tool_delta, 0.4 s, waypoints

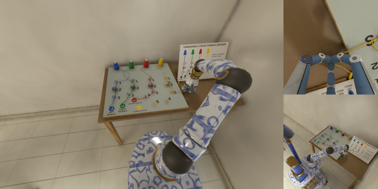R 375 641 551, 0 100 1, -64 -1 77, 0, tips 0 -6 134, 6 4 134, -5 4 135. Base. Head -6 51. Camera 1426, 0 78 62, 100 0 0

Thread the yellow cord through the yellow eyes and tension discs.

R498493501499501500500t500506496i493496495m508494493 B500500501 E501500
